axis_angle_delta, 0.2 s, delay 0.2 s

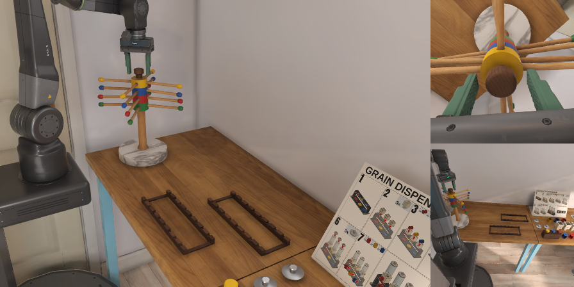R 445 109 346, 0 0 -100, -77 64 -1, 60. Camera -113 -1326 800, 48 76 -44, 85 -52 2

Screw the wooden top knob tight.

position: 0.1 0.0 1.4; rotation: -0.44 0.56 -0.70 0.1
